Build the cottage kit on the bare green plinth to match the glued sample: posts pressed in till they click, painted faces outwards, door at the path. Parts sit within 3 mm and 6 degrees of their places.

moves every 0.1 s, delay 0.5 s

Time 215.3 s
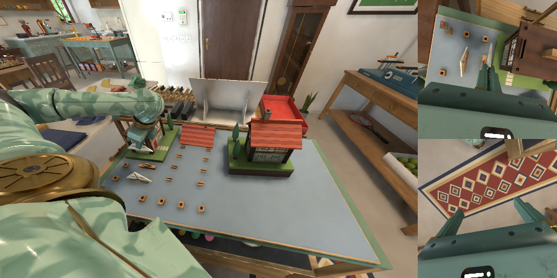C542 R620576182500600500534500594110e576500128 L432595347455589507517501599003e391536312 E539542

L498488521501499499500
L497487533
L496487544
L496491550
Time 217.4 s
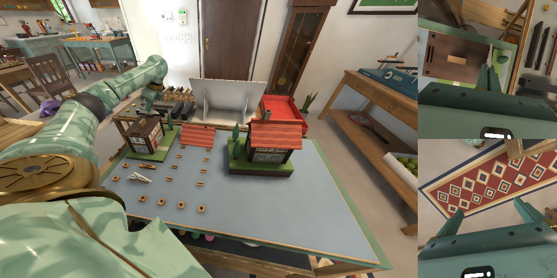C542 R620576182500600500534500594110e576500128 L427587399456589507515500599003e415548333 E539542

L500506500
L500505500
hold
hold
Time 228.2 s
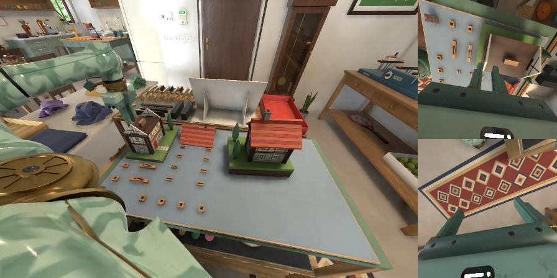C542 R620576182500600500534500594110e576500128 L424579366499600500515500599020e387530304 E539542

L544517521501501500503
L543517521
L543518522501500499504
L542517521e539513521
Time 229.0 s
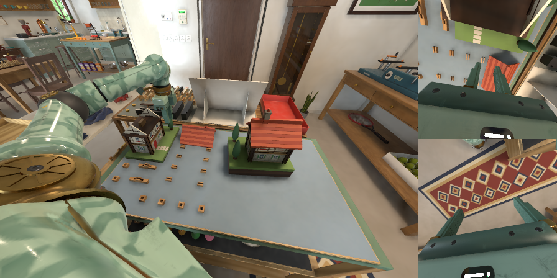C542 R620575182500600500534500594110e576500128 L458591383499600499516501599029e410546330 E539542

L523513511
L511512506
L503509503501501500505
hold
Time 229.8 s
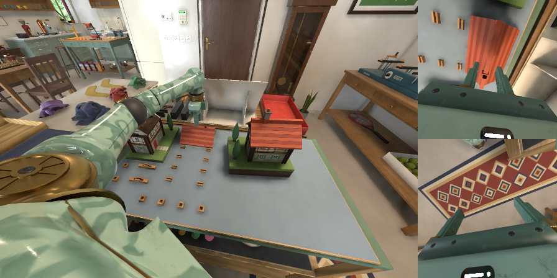C542 R620576182500600500534500594110e576500128 L487605397500600499517501599036e441555341 E539542

hold
L500503500
L500508500500500500494
L500514500
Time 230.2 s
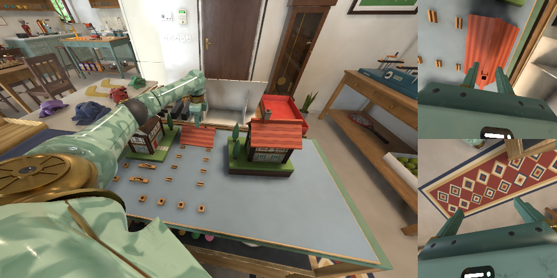C542 R620575182500600500534500594110e576500128 L487606397500600500517500598037e442556341 E539542

L500517500499500499492
L500514500
L500510500500500500500
hold
hold
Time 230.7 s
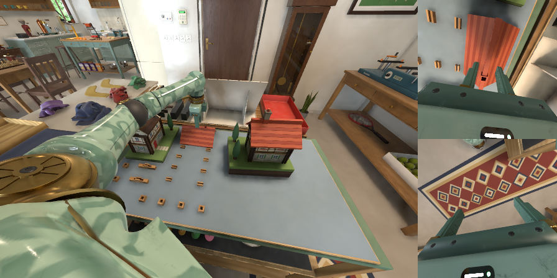C542 R620575182500600500534500594110e576500128 L487608397499600500517500598036e442557341 E539542

hold
L499500500500500500472
hold
hold
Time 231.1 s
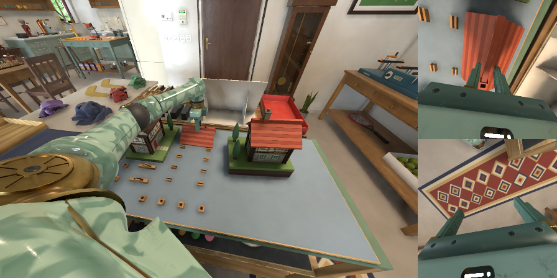C542 R620575182500600500534500594110e576500128 L487614397500600499518501598028e443559340 E539542

hold
L500496499
L500491499
L500480500
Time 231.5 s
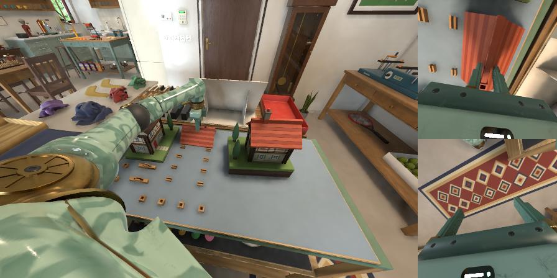C542 R620575182500600500534500594110e576500128 L487614398500600499518501598011e443559340 E539542

L500468500
L500457499
L500450499
L500446500
L500446500
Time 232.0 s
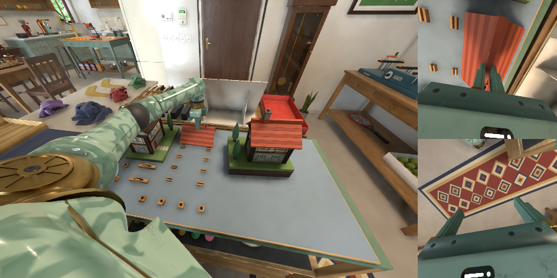C542 R620575182500600500534500594110e576500128 L487613397500600500517500598011e442559340 E539542

L500448499
L500453499
L500463500
L500475500
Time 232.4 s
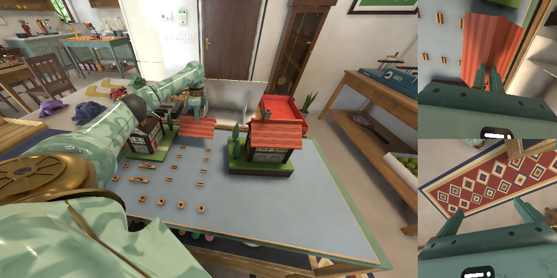C542 R620575182500600500534500594110e576500128 L487596397500600500517500598011e442551342 E539542

L500487500
L500494500
hold
hold
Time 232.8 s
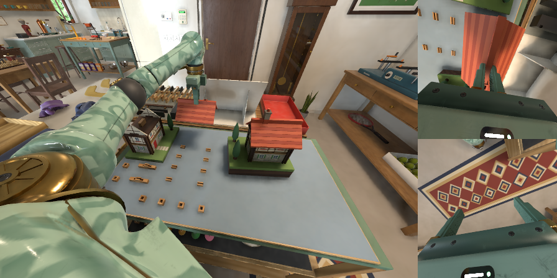C542 R620575182500600500534500594110e576500128 L487574397500600500517500598011e444540343 E539542

hold
B500501505
B498502519
B496503537
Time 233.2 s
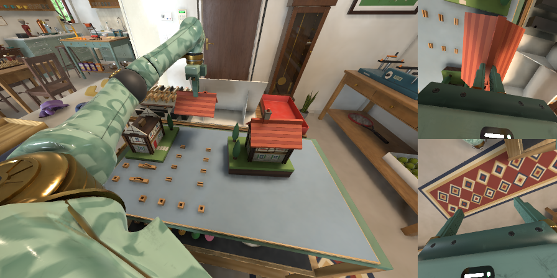C542 R620575182500600500534500594110e576500128 L487567397500600499517501598011e446536343 E539542

B495504550
B495505555
B495505550
B496503537
B498501518
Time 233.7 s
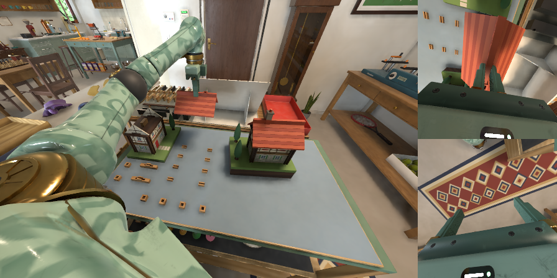C542 R620576182500600500534500594110e575500128 L487567397499600499517501598011e446536343 E539542

L501499498
hold
hold
hold
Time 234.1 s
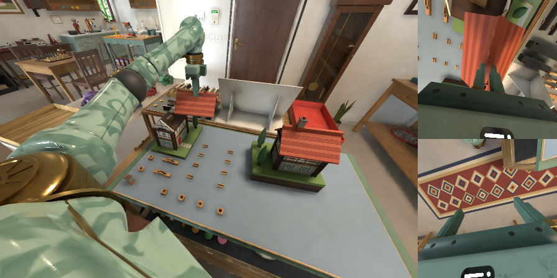C542 R620575182500600500534500594110e576500128 L487567397500600499517501598011e446536343 E539542

hold
hold
L499494500500499500500
L495489500500496500500
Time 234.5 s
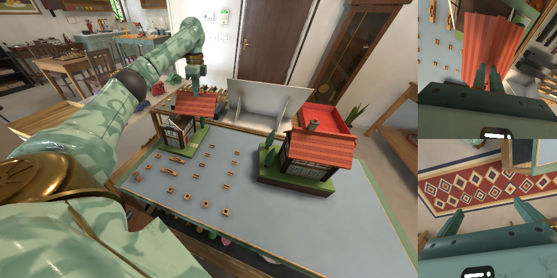C542 R620576182500600500534500594110e575500128 L487567397500600500517501598011e446536343 E539542

L487489500500488500500
L477492500500480500500
L469492501500473500500
L465493501500469500500
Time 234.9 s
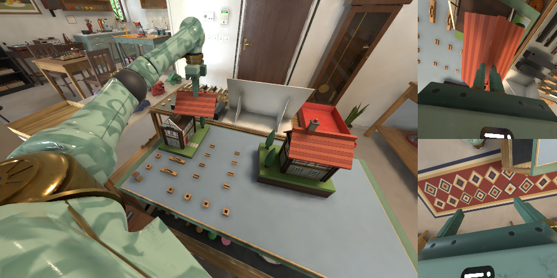C542 R620576182500600500534500594110e576500128 L487567397500600499517501598011e446536343 E539542

L463493501500467499500
L462492501500466499500
L462492501500466500500
L463493501500467500500
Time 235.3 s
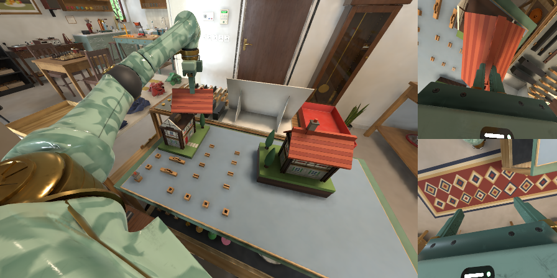C542 R620576182500600500534500594110e576500128 L482563398500600500500500600011e442533342 E539542

L464493501500467500500
L464493501500468500500
L468495501500471500500
L474498501500477500500
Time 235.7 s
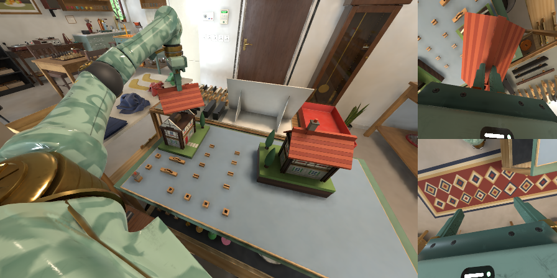C542 R620575182500600500534500594110e576500128 L466560398501600500454500589011e431531340 E539542

L484503500500486500500
L493507500500494500500
L498505500500498501500
hold
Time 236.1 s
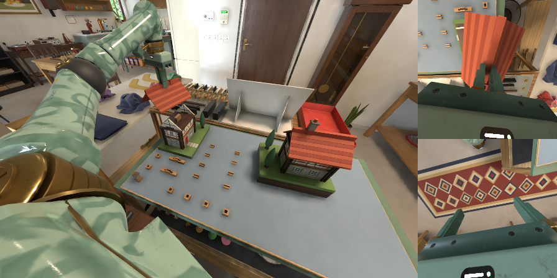C542 R620575182500600500534500594110e576500128 L450558399501600500417500556011e423528336 E539542

L500499499500500500500
hold
L500500500
L504503499
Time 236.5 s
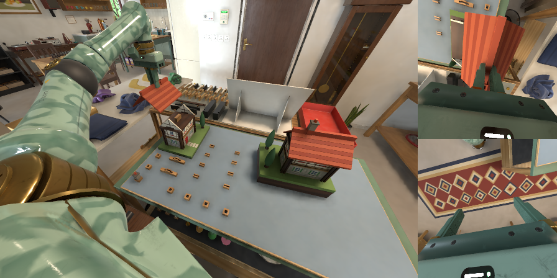C542 R620575182500600500534500594110e576500128 L443559399501600501406500535011e419529335 E539542

L508507497
L511511495
L514513495
L515514495
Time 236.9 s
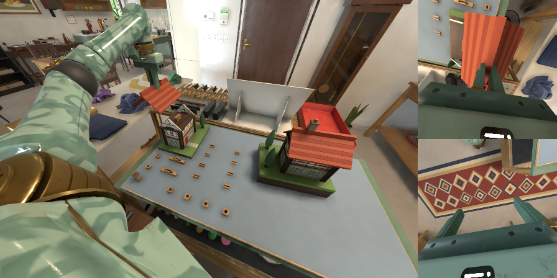C542 R620575182500600500534500594110e576500128 L443559399500600501406500534011e419529335 E539542

L515514495
L515514494
L515514494499500499500
L514514495
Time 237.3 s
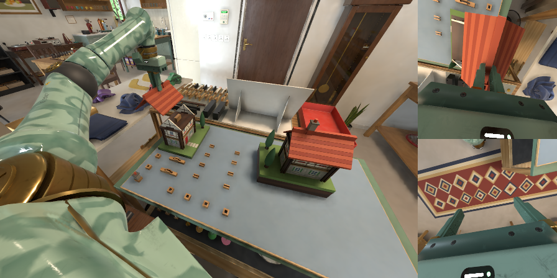C542 R620575182500600500534500594110e576500128 L446562398500600501406500534011e418531335 E539542

L515514495
L515514494
L515514494500499500500
L512513495
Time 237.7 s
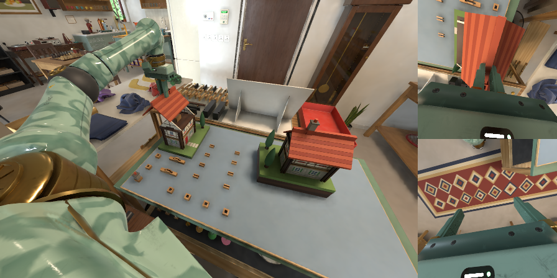C542 R620575182500600500534500594110e576500128 L452569396500600501406500534011e418533335 E539542

L510512497
L506510498
L503507499
L500505499
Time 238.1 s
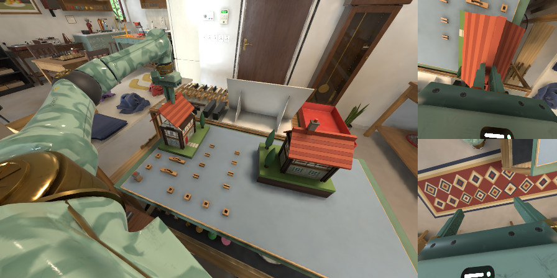C542 R620575182500600500534500594110e576500128 L459575393500600500406501534011e419535335 E539542

L499506499
L499506500
L500504500
hold
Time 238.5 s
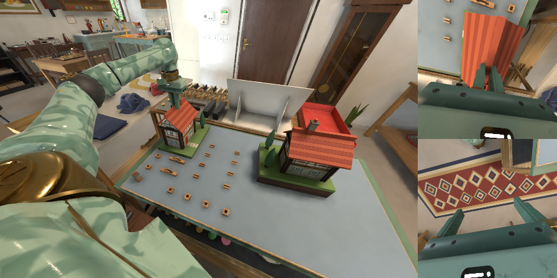C542 R620575182500600500534500594110e576500128 L463581392500600500406500533011e419537335 E539542

L500502500
L500502500
hold
L500502500500500500515
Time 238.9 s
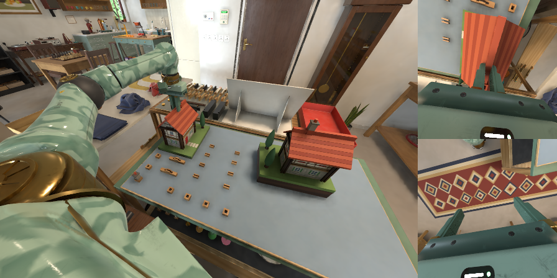C542 R620575182500600500534500594110e576500128 L463584392500600500406500533011e419538335 E539542

L500502500500500500513
hold
hold
L500498499
L500494500
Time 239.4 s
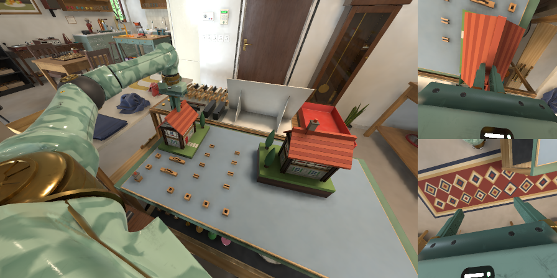C542 R620576182500600500534500594110e576500128 L463584392500600500406500534011e419538336 E539542

L500488500
L499483497
L497481491500500500504
L493489480
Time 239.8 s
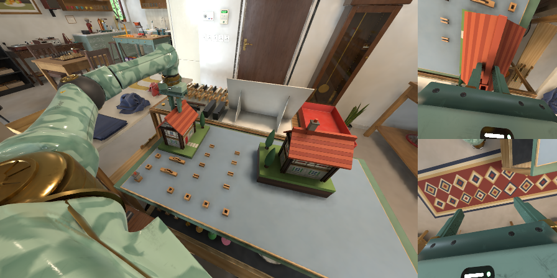C542 R620575182500600500534500594110e576500128 L463584392500600500406500534024e419538335 E539542

L488499470500500500505
L484505460
L483507453499501500504
L482508450
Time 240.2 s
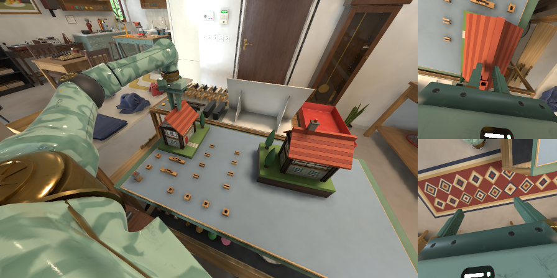C542 R620575182500600500534500594110e576500128 L463580392500600500406500534024e419536335 E539542

L481508449499501500504
L480510451
L478512452
L474516455e471506460
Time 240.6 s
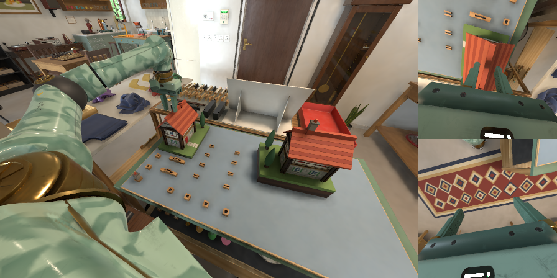C542 R620575182500600500534500594110e576500128 L459578380500600501406500534033e408537329 E539542

L471520459499501500500e473508456
L469524464e476508453
L468528467499501500505e479510451
L470533472e484514454
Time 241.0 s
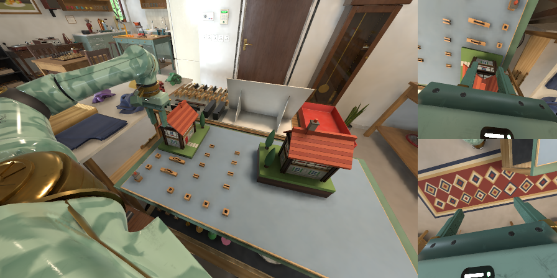C542 R620575182500600500534500594110e576500128 L451582359500600501406500535041e394539315 E539542

L474536478499500500497e490514462
L482538485e495514474
L489536491e497515482
L495528496e499512491
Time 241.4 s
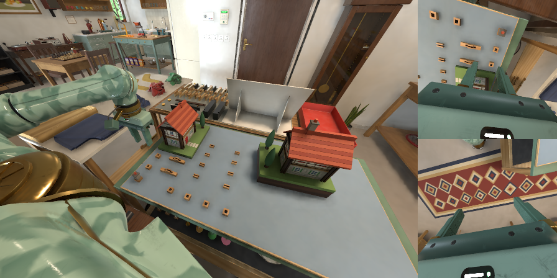C542 R620575182500600500534500594110e576500128 L439590341500600501407500536041e382541296 E539542

L498517498e500507497
L499507499
hold
L500500500
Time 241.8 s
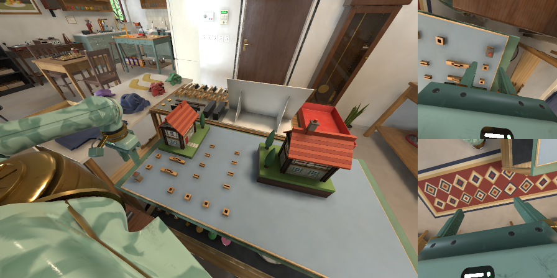C542 R620576182500600500534500594110e576500128 L429605331501600500407501536043e378548280 E539542

hold
L500501500
L501505499
L501510499500500500496
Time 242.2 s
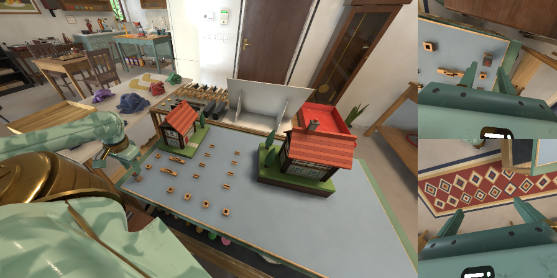C542 R620575182500600500534500594110e576500128 L427614330500600500407501536043e377551278 E539542

L500517500
L500522500e502509501
L500520500
L500513499
L499506499
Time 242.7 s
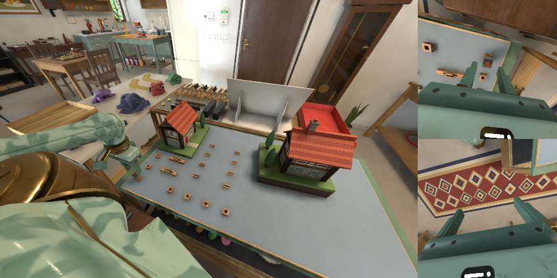C542 R620575182500600500534500594110e576500128 L427615330500600500407501536043e377551278 E539542

L499502500500500500503
hold
L500500500500500500495
L500499500500500500460
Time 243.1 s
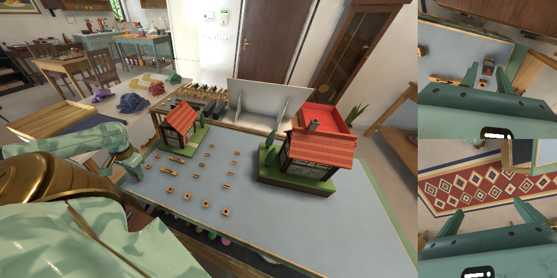C542 R620575182500600500534500594110e575499128 L427623330500600499407501536039e378554279 E539542

L500499499500500500462
L500500500
L500500500
L500499500
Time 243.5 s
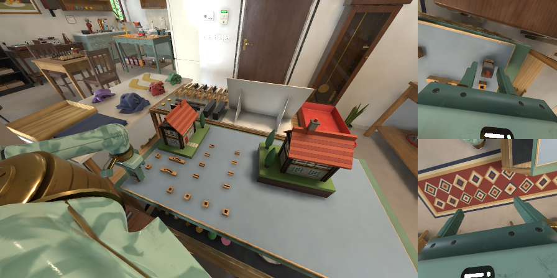C542 R620575182500600500534500594110e575499128 L427625329500600499407501536042e378554279 E539542

L500496500
L500491500
L500485500e499497498
L500481500e498496497
L500483500e499496499
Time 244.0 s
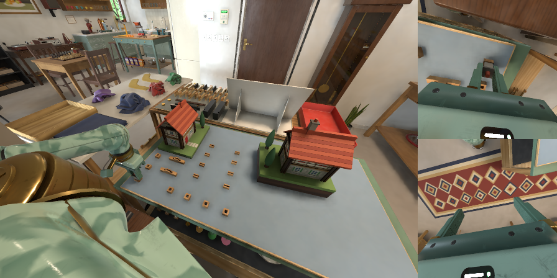C542 R620575182500600500534500594110e575499128 L427624329500600499407501536021e378554279 E539542

L500489499
L500494500
hold
hold
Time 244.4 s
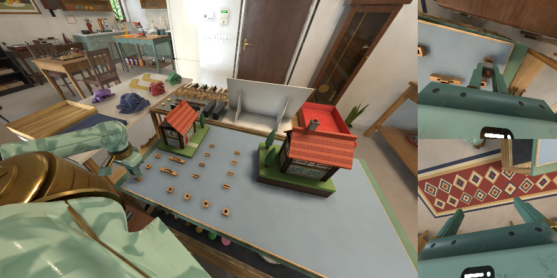C542 R620575182500600500534500594110e575499128 L427621330500600500407500536021e378553278 E539542

hold
L500494500
L501487502
L503477508
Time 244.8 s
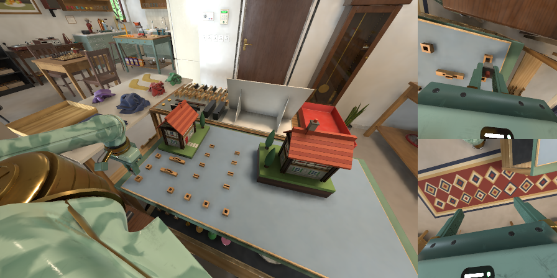C542 R620576182500600500534500594110e576500128 L427616330500600499407501536021e378552278 E539542

L506470517e503490519
L511469528e507491531
L514471538e511489540
L515471543500499500500e515489543
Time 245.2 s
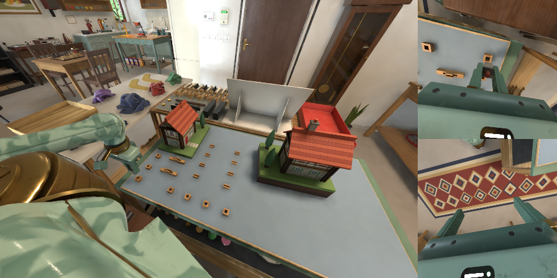C542 R620576182500600500534500594110e576500128 L427614330500600499407501536021e378551278 E539542

L515472542e517490540
L515471541e520490537
L516471541e521490537
L516472542e524491536
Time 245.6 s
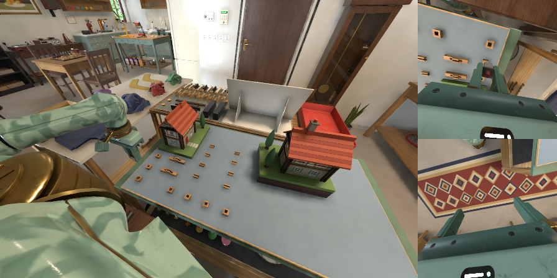C542 R620576182500600500534500594110e576500128 L431602339500600499407501536021e379547286 E539542

L516472543
L518474542501499500500
L521476541
L526480541
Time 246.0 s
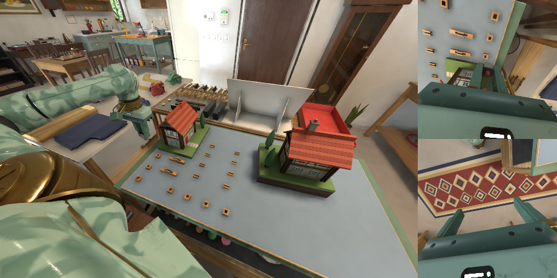C542 R620576182500600500534500594110e576500128 L437590357500600499406501535021e386542304 E539542

L530484540
L533487538501499500500
L534490535
L530494529
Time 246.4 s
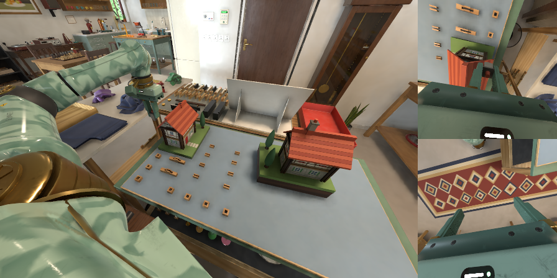C542 R620576182500600500534500594110e576500128 L445578376501600499406501535021e398538320 E539542

L524497523502500500500
L514503515
L505508507
L500506502
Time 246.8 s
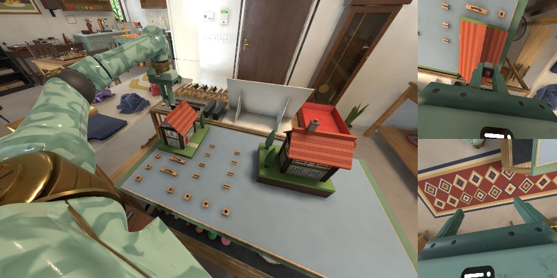C542 R620576182500600500534500594110e576500128 L458572393501600498406502534021e416533333 E539542

hold
hold
hold
hold
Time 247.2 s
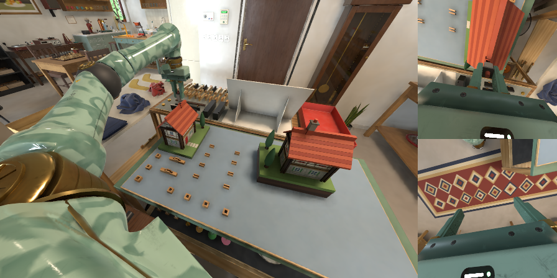C542 R620576182500600500534500594110e576500128 L467572401501600499406501534021e431531340 E539542

hold
L499500500
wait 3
L499502500
L499505500
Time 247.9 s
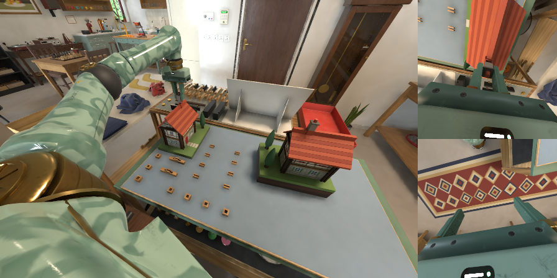C542 R620576182500600500534500594110e576500128 L467573402501600500406501534021e431532340 E539542

L499506500
L500506500
L500506500
L500506500
L500506499
L500505499
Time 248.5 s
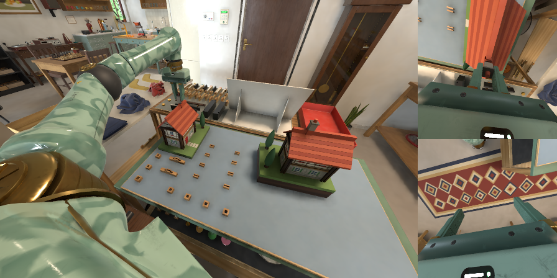C542 R620576182500600500534500594110e576500128 L466574402501600500406501534021e431533340 E539542

hold
hold
hold
L499502500499500500514
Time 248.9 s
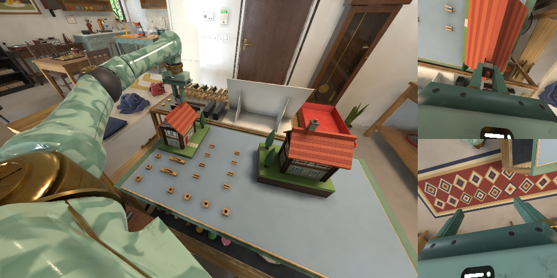C542 R620576182500600500534500594110e576500128 L466577402501600500406501534021e431534340 E539542

L499502500499500500513
L500501500
hold
L500496499
L500492500
